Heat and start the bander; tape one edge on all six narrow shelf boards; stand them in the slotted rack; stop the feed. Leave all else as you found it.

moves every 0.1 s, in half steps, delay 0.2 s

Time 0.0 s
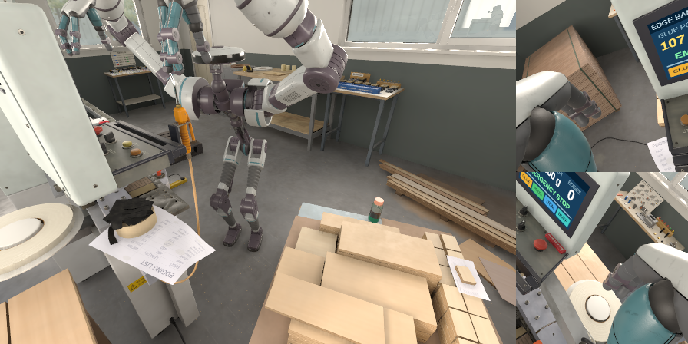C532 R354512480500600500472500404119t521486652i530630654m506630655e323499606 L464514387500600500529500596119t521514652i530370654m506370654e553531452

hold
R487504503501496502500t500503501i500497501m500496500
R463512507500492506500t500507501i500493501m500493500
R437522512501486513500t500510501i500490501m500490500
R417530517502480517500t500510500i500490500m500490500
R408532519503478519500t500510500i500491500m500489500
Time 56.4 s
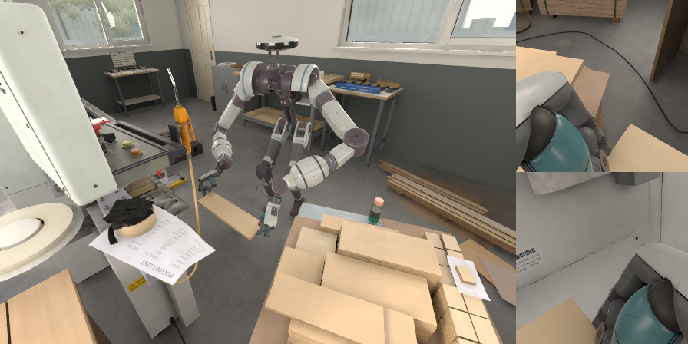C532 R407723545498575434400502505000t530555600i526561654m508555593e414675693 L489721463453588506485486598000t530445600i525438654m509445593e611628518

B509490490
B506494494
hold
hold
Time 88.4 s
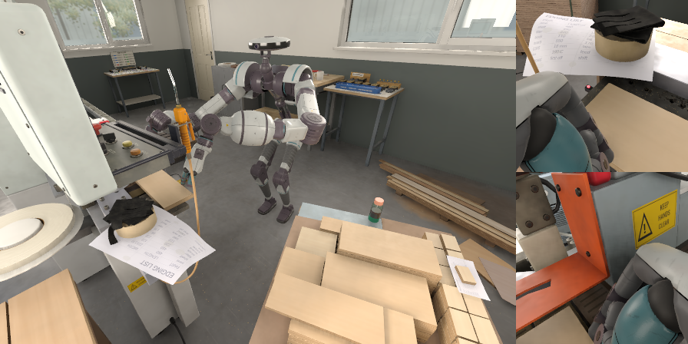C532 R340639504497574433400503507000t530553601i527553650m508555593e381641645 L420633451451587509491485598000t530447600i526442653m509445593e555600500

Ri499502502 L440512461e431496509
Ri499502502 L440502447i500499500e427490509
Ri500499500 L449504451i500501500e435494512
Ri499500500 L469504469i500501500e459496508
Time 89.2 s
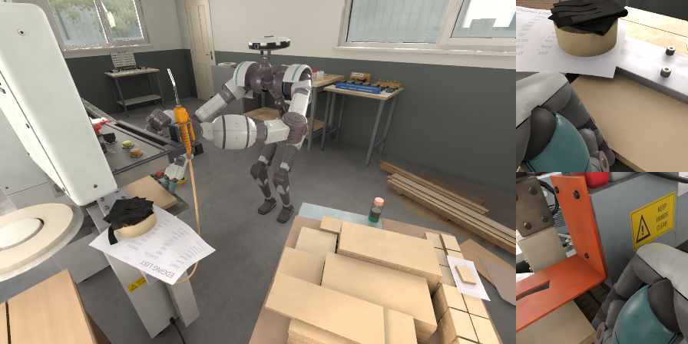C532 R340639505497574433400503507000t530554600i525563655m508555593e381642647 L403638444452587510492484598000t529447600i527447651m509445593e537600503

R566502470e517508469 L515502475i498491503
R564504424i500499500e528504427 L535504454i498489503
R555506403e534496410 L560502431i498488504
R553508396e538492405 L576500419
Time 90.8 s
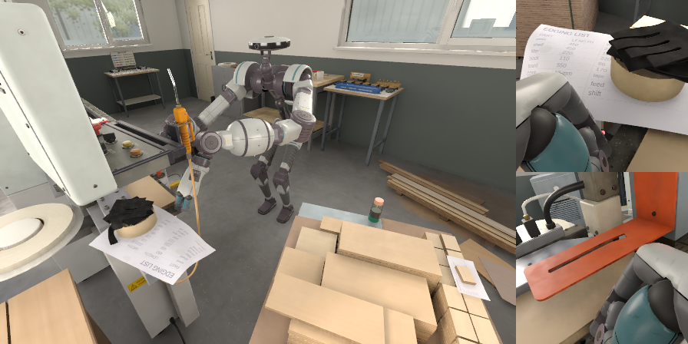C532 R366639483498574433400503506000t529553600i527556652m508555593e391642624 L424636416451587509492485598000t529445600i525433655m509445593e545597501

Ri498509503 L473510524i499497500
Ri498510503 L451508545i500501499
Ri498511503 L438506560
L431506566i500499500e467500506
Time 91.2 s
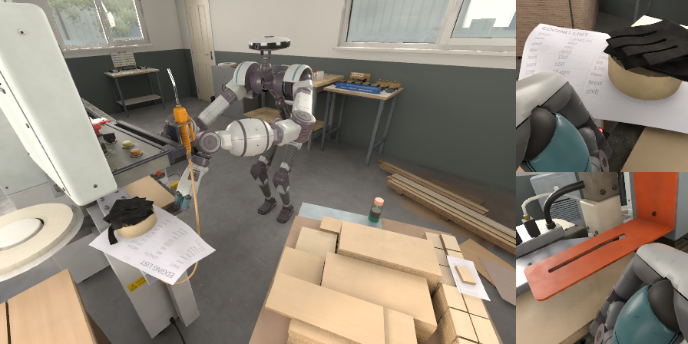C532 R366639483498575433400503506000t529553600i526556652m508555593e391642624 L421636419451587509492485598000t529445600i525437655m509445593e543598501

Ri498512504 L420508574i501505498
Ri498514504 L420508574i501505498
Ri498513504 L420508576i501506498
Ri498511503 L422508574i501507498e453502512
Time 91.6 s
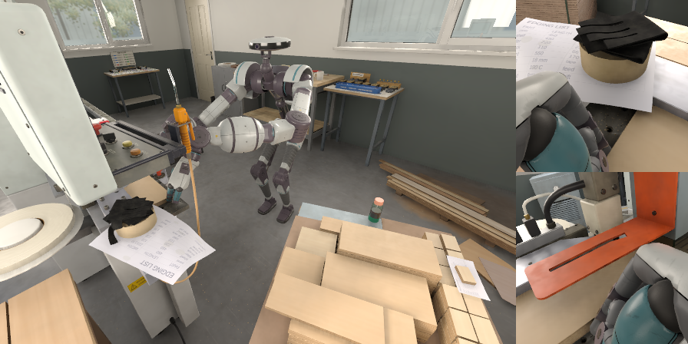C532 R366639483497575433400503507000t530554600i526557653m508555593e391642624 L409636431451587509491485598000t529445600i525435655m509445593e536598503

Ri498511503 L428508570e455498513
Ri498512503 L452504562
L496502555i501508497
L540496550i501508497
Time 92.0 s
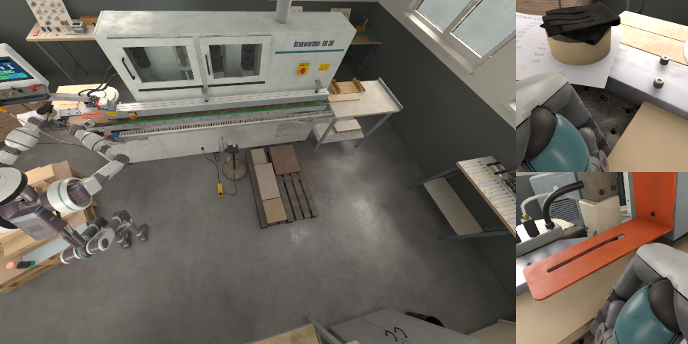C563 R103872552446575538560503580000t529554600i526558653m508555593e207874454 L054869549534587536587485454000t529445600i525436655m509445593e032831405

Ri498513504 L500488410e432508434
R498500501i498514504 L491484396i500499500e424502424
R508496479 L483486392i500498501e426500417
R522490451i498510503 L477486392e432500415
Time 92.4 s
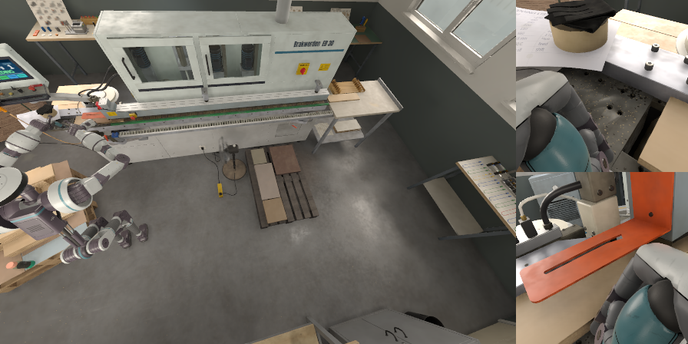C563 R103872553446575538560503580000t530554600i526558653m508555593e207875454 L058867535534587536587486453000t529447600i526442653m509445593e020833393

R534484425i498509502 L472480391e435496412
R543478408i501496499 L472480389e439494411
R548476402i502490497 L468476391e442488408
R550480403i502488497 L466476391497500499500e448486408
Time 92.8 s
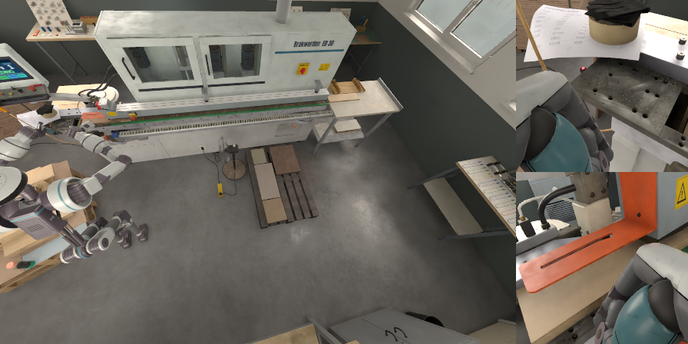C563 R107869541445574539560503580000t530554600i524573657m508555593e215879451 L053863513534587536587485453000t529446600i526440654m509445593e007832376

R551482405i501495499 L463472394497498499500e452484406
R551478407i500497499 L462468397497496499500e457478407
R552470409497496499500 L458460400497494499500
R552454415497492499500e548494493 L457450403498492501500
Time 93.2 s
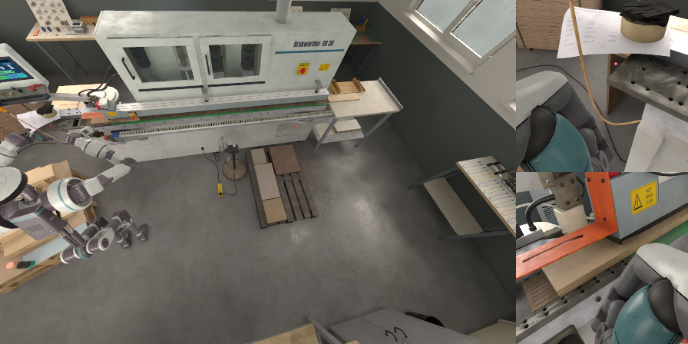C563 R117864521445574539561502580000t530554600i526562654m508555593e226883447 L046858492534587537588485454000t529446600i526440654m509445593e000829357

R551442426499490498500e549482501 L455446408498490501500
R549424444499486498500e541470510 L454442412497488499500
R542410461497480499500e533462517 L453440415497486499500
R536404475497478499500e527454523 L453438415498486501500
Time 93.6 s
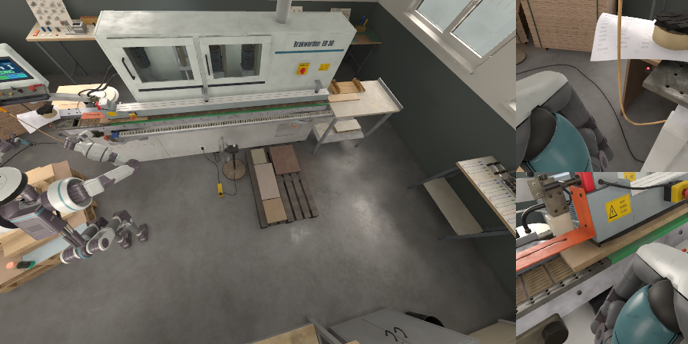C563 R127854505443574537556502583000t529554600i526559653m508555593e235880446 L037848472531587539591485460000t529446600i526440654m509445593e000824339

R531402486499478498500e521450527 L453438415498486501500
R527410493500480500500e516454524 L453436416498486501500
R520428498500484500500 L454438418497486499500
R514454498498488501500 L459446427497488499500
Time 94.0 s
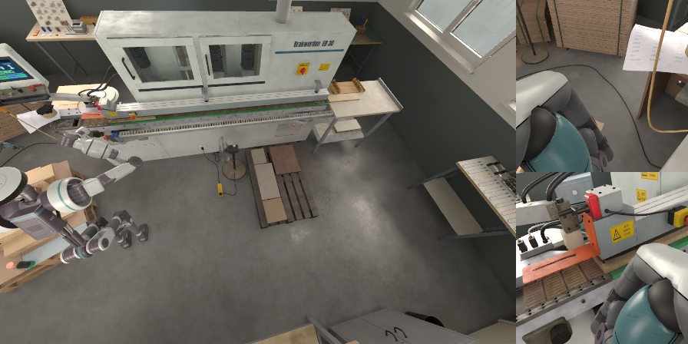C563 R134835500439574528544502590000t529554600i526559653m508555593e239871451 L027836455527587542594485470000t529446600i526440654m509445593e000817324

L468458441498492501500
L479472463500494500500
L490488482
hold
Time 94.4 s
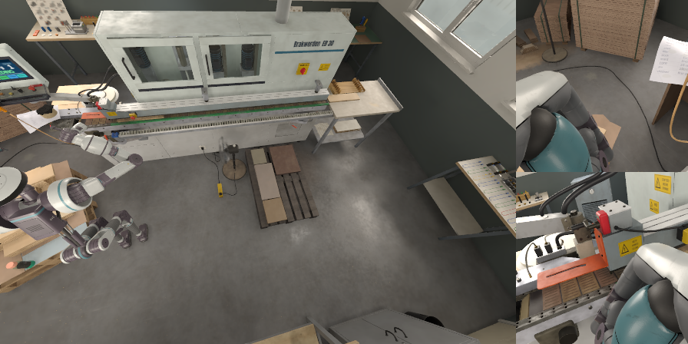C563 R136827499437574523537503593000t529554600i526559653m508555593e240868452 L020825442524587543596485477000t529446600i526440654m509445593e000813313

R501500502 L498500501498500501500
hold
hold
hold
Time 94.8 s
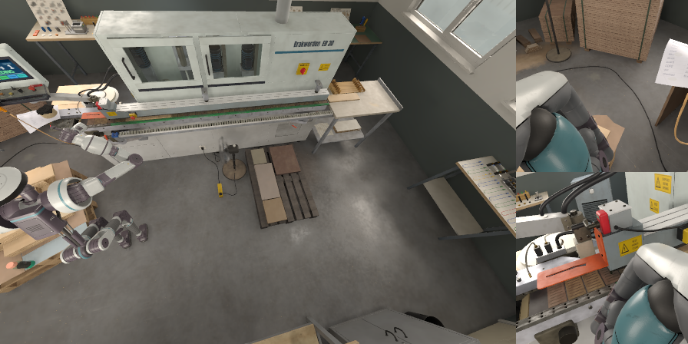C563 R136827500437574523537503593000t529554600i526559653m508555593e240868452 L019825441524587543596485478000t529446600i526440654m509445593e000813312

Re518480504
R498500501e541456510
Re556438511 L502500499
Re558434508
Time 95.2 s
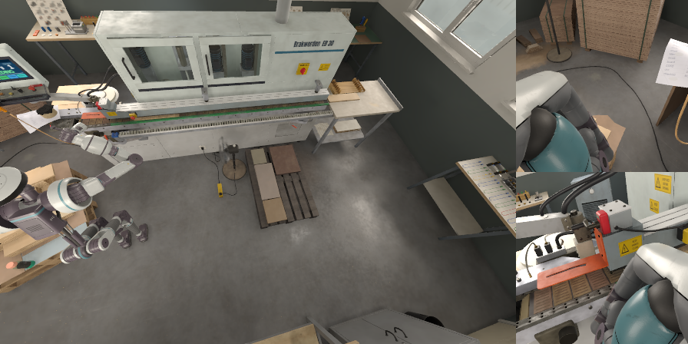C563 R136827500437574523537503593000t529554600i526559653m508555593e244864453 L019825441524587543596485478000t529446600i526440654m509445593e000813312

R502500499500500500500e555434507
Re550434505
Re547434503
Re542434501
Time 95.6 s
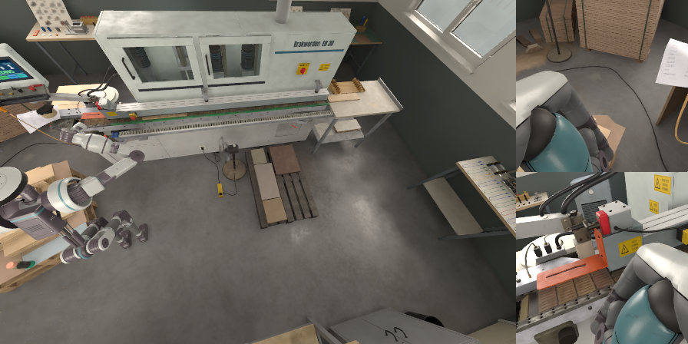C563 R136827500437574523538503593000t529554600i526559653m508555593e255850455 L019825441524587543596485478000t529446600i526440654m509445593e000813312

Re540436499
Re535436499
Re535436499
Re527440498
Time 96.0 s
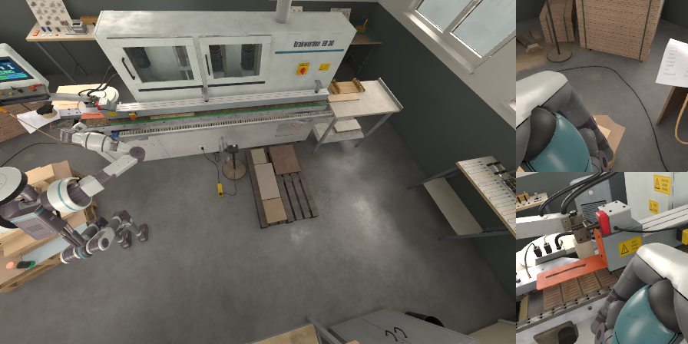C563 R136827500437574523538503593000t529554600i526559653m508555593e263837455 L019825441524587543596485478000t529446600i526440654m509445593e000813312

hold
hold
hold
hold
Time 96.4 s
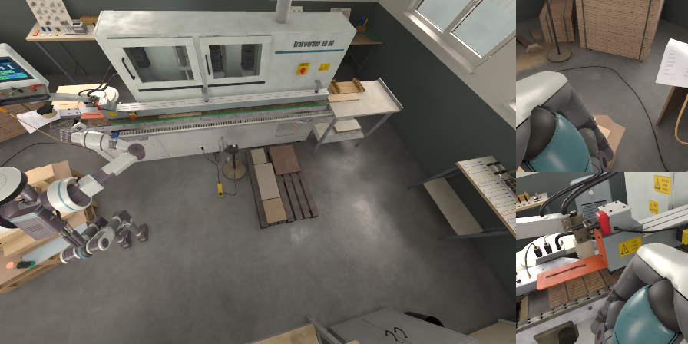C563 R136827499437574523537503593000t529554600i526559653m508555593e266829455 L019825441524587543596485478000t529446600i526440654m509445593e000813312

hold
hold
hold
B499499498
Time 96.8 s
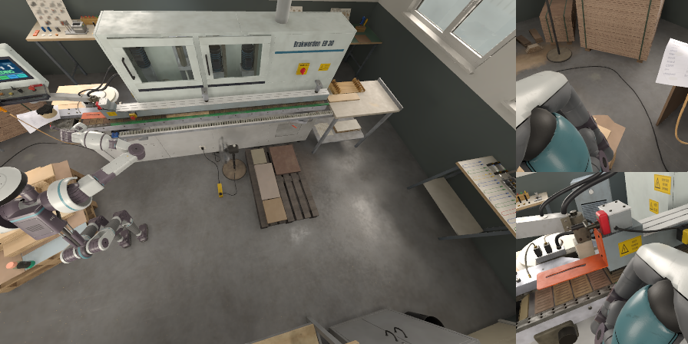C563 R136827500437574523537503593000t529554600i526559653m508555593e266829455 L019825441524587543596485478000t529446600i526440654m509445593e000813312

B499496495
B498493490
B497490486
R505500503 B495488482
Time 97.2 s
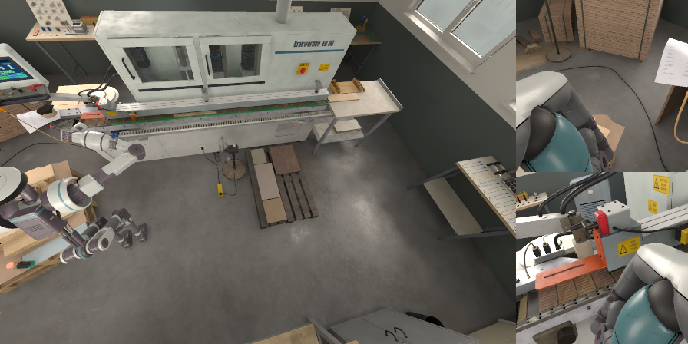C563 R138827500438574524538503592000t529554600i526559653m508555593e269829454 L021825442524587543596484477000t529446600i526440654m509445593e000813315

B494485479
B493482475
B493479471
B492477468
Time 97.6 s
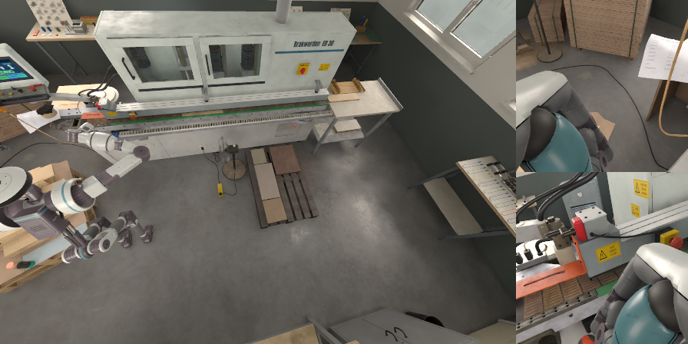C563 R154827501439574527543503590000t529554600i526559653m508555593e284829447 L034825450527587542595484472000t529446600i526440654m509445593e000813325

B491475464
B489473461
B488471458
B487469456
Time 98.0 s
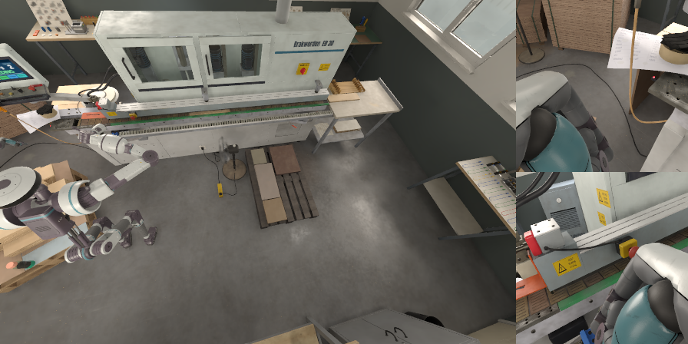C563 R183827502442574533552503586000t529554600i526559653m508555593e308829434 L058825462531587539592484463000t529446600i526440654m509445593e008813342

B487467453
B487466450
B486464448
B485463446
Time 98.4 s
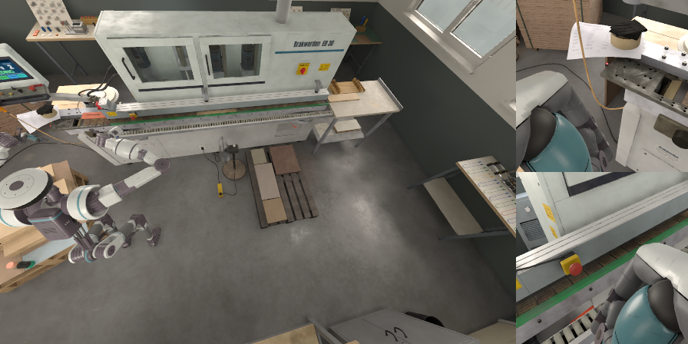C563 R221827497446574540562503578000t529554600i526559653m508555593e337829413 L092825474535587534586484451000t529446600i526440654m509445593e028813363

B484461445
B484461443
B484460442
B484459441
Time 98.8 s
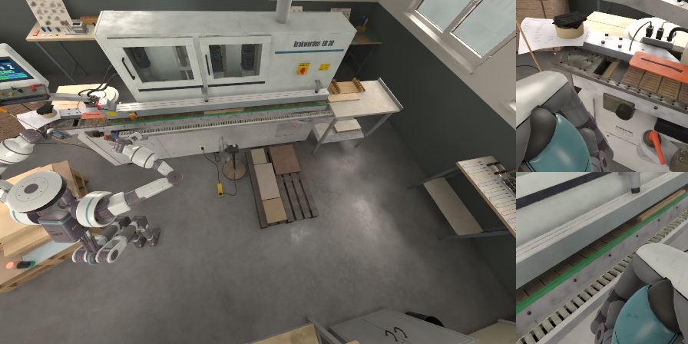C563 R266827485453574548574503567000t529554600i526559653m508555593e368829384 L135825483540587528577484438000t529446600i526440654m509445593e055813383

B483459441
B483459441
B483459441
B484459441
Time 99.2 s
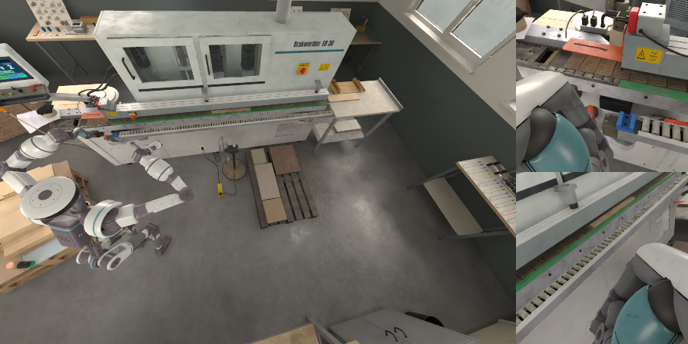C563 R312827465462574555584503554000t529554600i526559653m508555593e395829348 L183825485544587521566484426000t529446600i526440654m509445593e086813400

B484460442
B484460442
B484461444
B485462445
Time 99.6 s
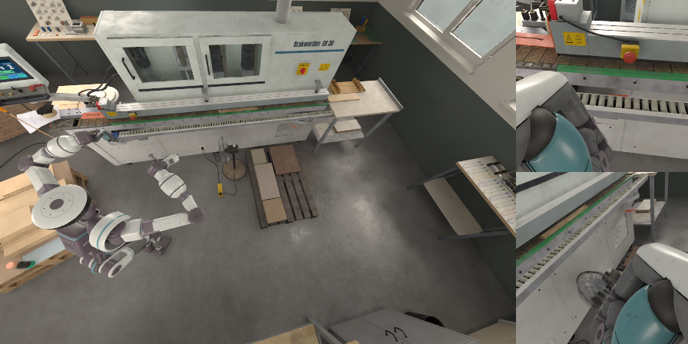C563 R354827437472574561592503539000t529554600i526559653m508555593e416829308 L230825478547587513552485416000t529446600i526440654m509445593e120813411

B485463447
B486464449
R498500501 B486466451
B487468453
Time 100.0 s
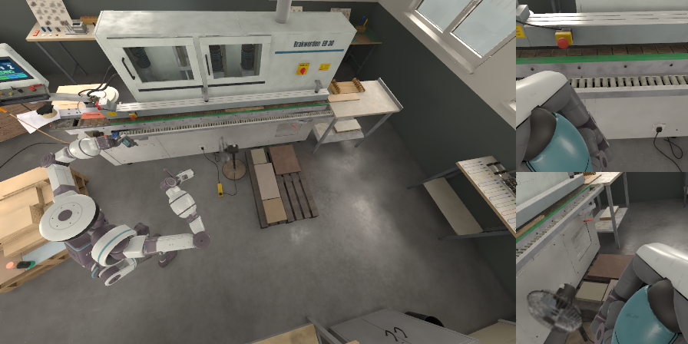C563 R388827405482574564597503524000t529554600i526559653m508555593e429829268 L272825465549587506538485409000t529446600i526440654m509445593e153813416

B488470456
B489471459
B490473462
B491475465
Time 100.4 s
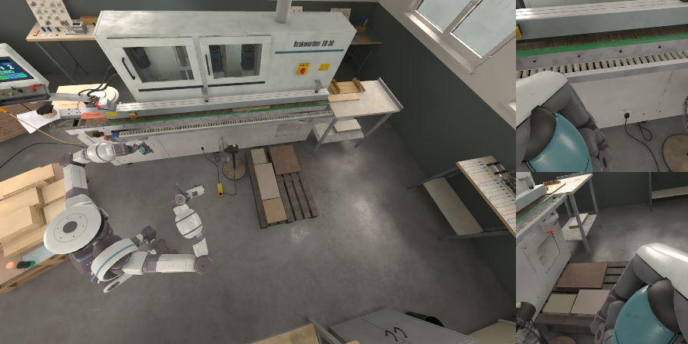C563 R412827374490574566599503511000t529554600i526559653m508555593e434829235 L305825449549587499526485405000t529446600i526440654m509445593e180813417

B492478469
B493481472
B494483476
B495486479
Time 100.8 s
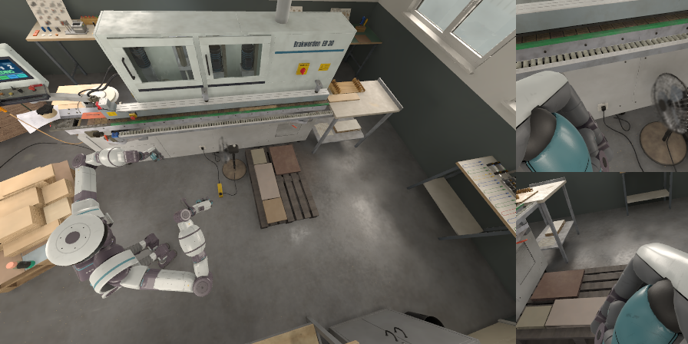C563 R429827347497574567600503500000t529554600i526559653m508555593e436829210 L330825433549587494516485402000t529446600i526440654m509445593e199813415

B495489484
B496491487
B498494492
B499497496
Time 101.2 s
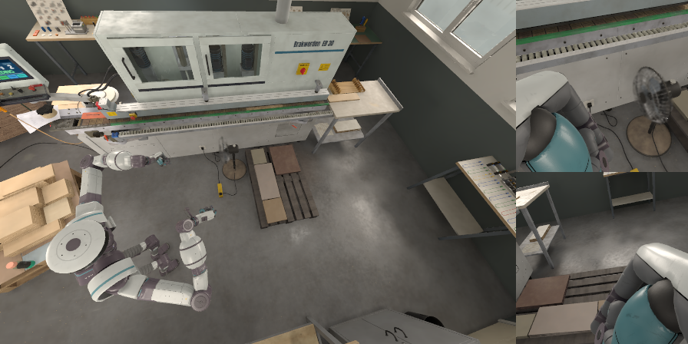C563 R435827335501574567600503496000t529554600i526559653m508555593e436829196 L341825426548587492511485402000t529446600i526440654m509445593e210813413

hold
hold
hold
hold
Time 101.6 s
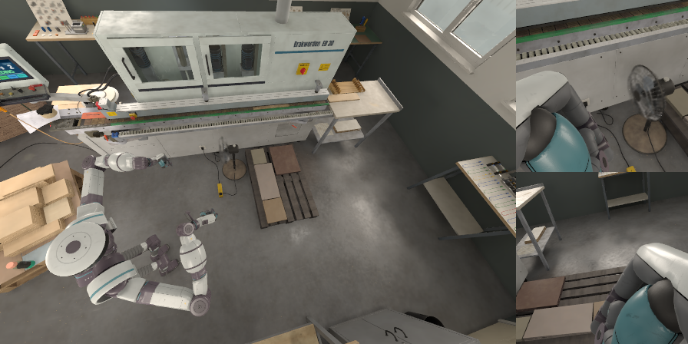C563 R436827332501574567600503495000t529554600i526559653m508555593e435829194 L343825424548587491510485402000t529446600i526440654m509445593e211813413

hold
hold
hold
B503498499
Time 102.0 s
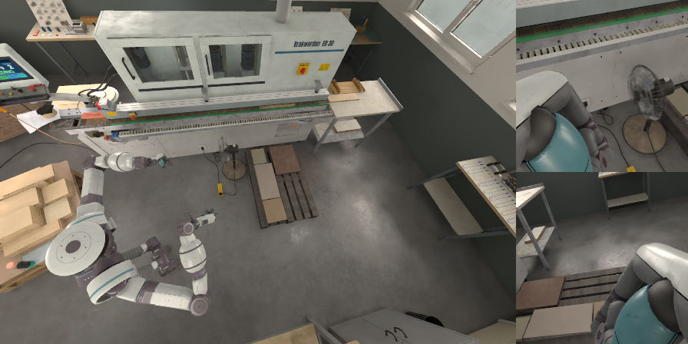C563 R436827332501574567600503494000t529554600i526559653m508555593e435829194 L343825424548587491510485402000t529446600i526440654m509445593e211813413

B508495497
B514491494
B519488492
B523485490
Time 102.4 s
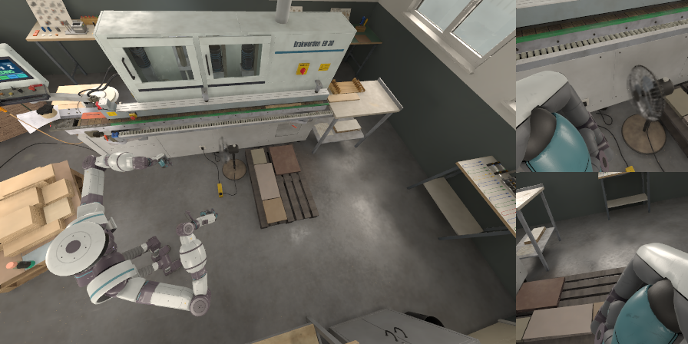C563 R439826331502574567600503494000t529554600i526559653m508555593e438829194 L347824424549587491509485402000t529446600i526440654m509445593e216813414

B528482488
B532479486
B536476484
B540473483
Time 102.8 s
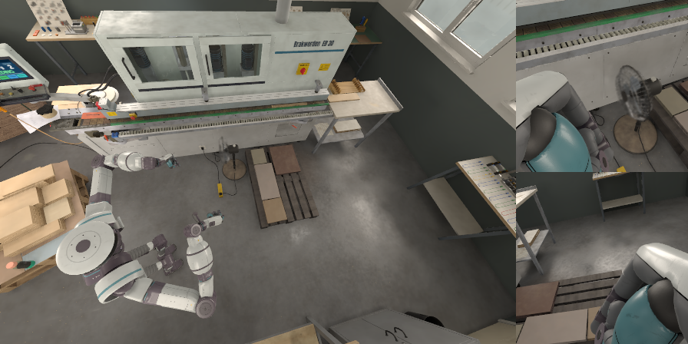C563 R453826328504574567600503491000t529554600i526559653m508555593e450829190 L363824423548587490506485401000t529446600i526440654m509445593e234813417

B544470481
B547468480
B550466478
B553464477
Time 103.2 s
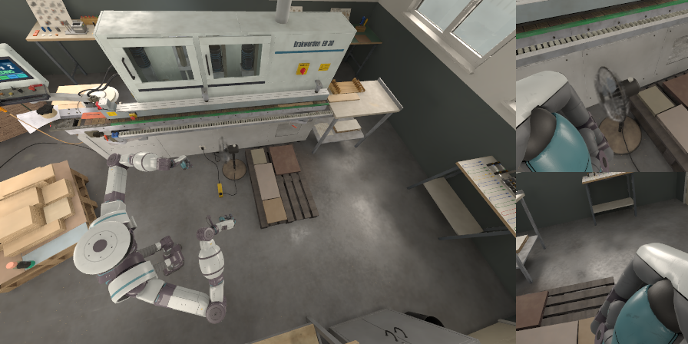C563 R478826321507574566599503486000t529554600i526559653m508555593e468829182 L393825420548587487501485401000t529446600i526440654m509445593e265813421

B556462475
B558461475
B560460474
B561459473
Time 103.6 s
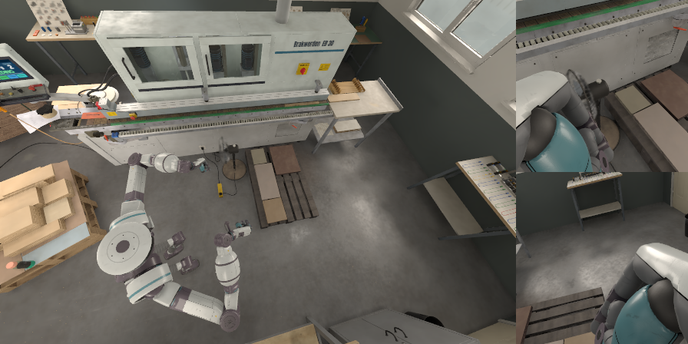C563 R509826309512574566598503479000t529554600i526559653m508555593e490829171 L431825414547587484495485401000t529446600i526440654m509445593e305813423

B562457473
B563457473
B563457472
B563457472
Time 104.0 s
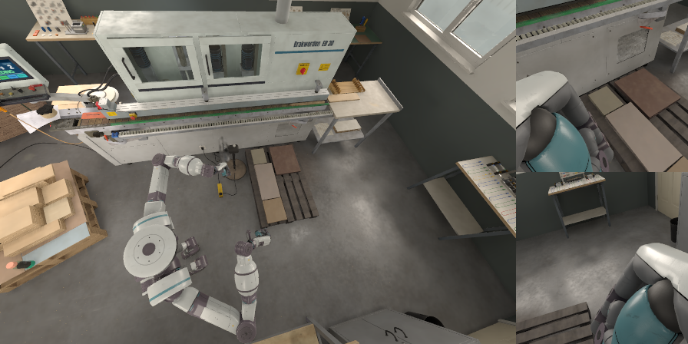C563 R544827293517574565596503472000t529554600i526559653m508555593e515829157 L474825404545587480487485402000t529446600i526440654m509445593e349813423

B563457473
B562458473
B561459473
B559460474
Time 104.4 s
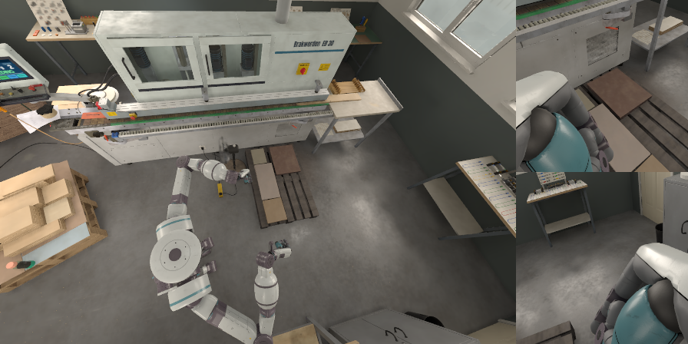C563 R579827274522574563593503464000t529554600i526559653m508555593e538829141 L518825390543587477479485403000t529446600i526440654m509445593e395813419

B557461475
B555462476
B553464477
B550467479
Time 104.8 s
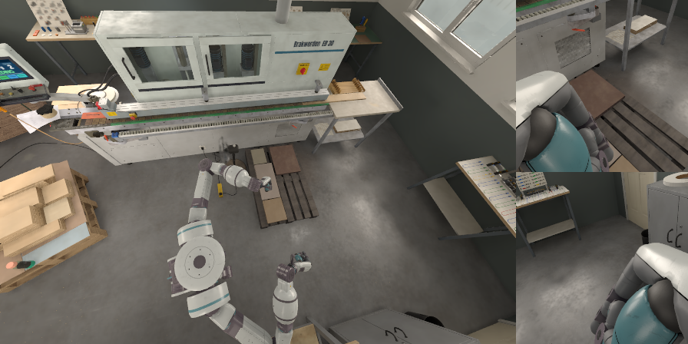C563 R609827254527574561590503457000t529554600i526559653m508555593e559829124 L557825374541587474472485405000t529446600i526440654m509445593e436813412

B546469480
B542472481
B539474483
B535477485
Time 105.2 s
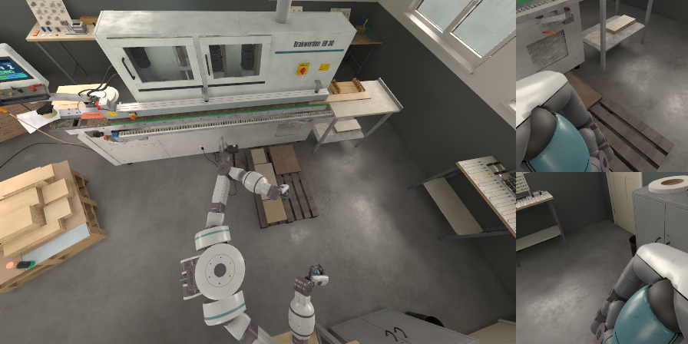C563 R634827235530574560588503452000t529554600i526559653m508555593e574829110 L589825358540587471466485407000t529446600i526440654m509445593e469813404

B531480487
B526483489
B521486491
B516489493
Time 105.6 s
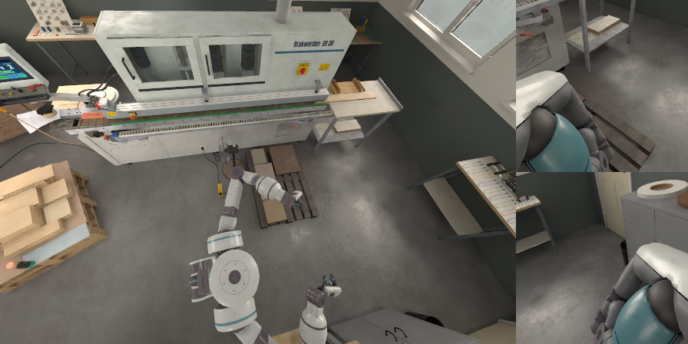C563 R650827222533574558585503448000t529554600i526559653m508555593e585829100 L611825346538587470463485409000t529446600i526440654m509445593e491813398

B512492495
B507495497
hold
hold
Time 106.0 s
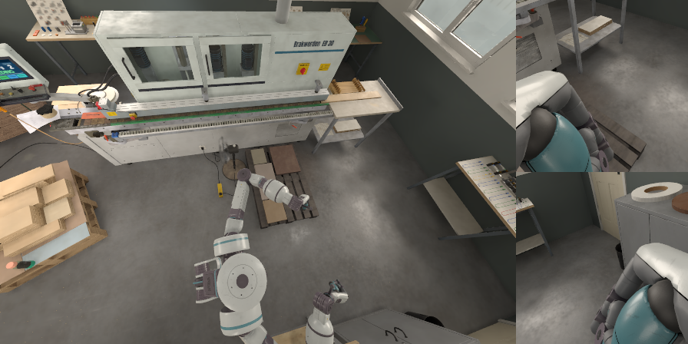C563 R656827215534574558584503447000t529554600i526559653m508555593e589829095 L620825341538587469461485409000t529446600i526440654m509445593e499813395

hold
hold
hold
hold
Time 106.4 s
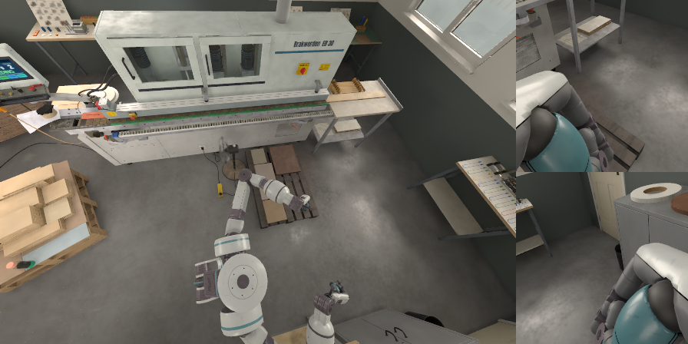C563 R656826215534574558584503446000t529554600i526559653m508555593e588829095 L619824341538587469461485409000t529446600i526440654m509445593e499813395

hold
hold
hold
B501500500
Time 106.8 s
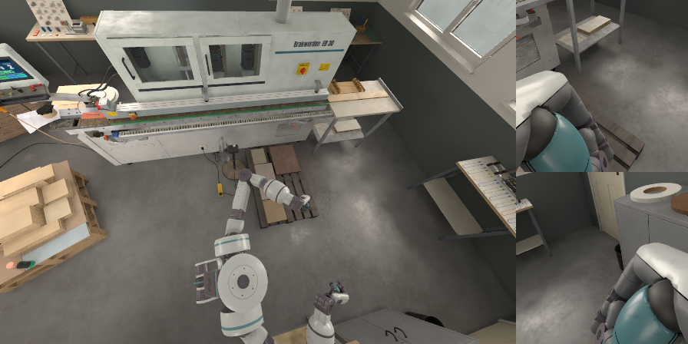C563 R656827215534574558584503446000t529554600i526559653m508555593e589829095 L620825341538587469461485409000t529446600i526440654m509445593e499813395

B504500500
B508500500
B512500500
B516500500
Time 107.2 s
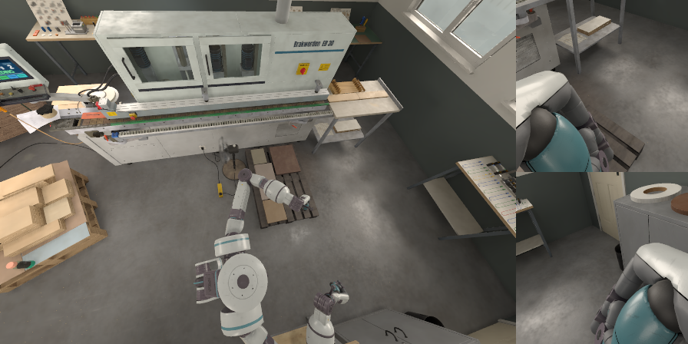C563 R657826215534574558584503446000t529554600i526559653m508555593e590829095 L620824341538587469461485409000t529446600i526440654m509445593e501813396

B519500500
B523501500
B526501500
B530500500
